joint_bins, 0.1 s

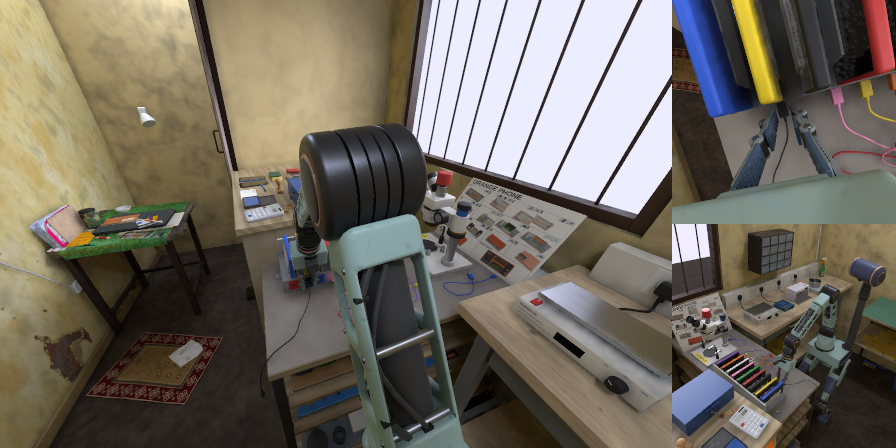R joints -13 21 -13 107 7 37 -3, 560 19 872, 27 0 -96, 0 -100 0, 24. Torso joints 227. Base. Camera 6 107 1391, 83 -27 -48, -31 -95 0

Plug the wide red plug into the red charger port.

127 121 126 131 126 131 132 37 128 128 128 128
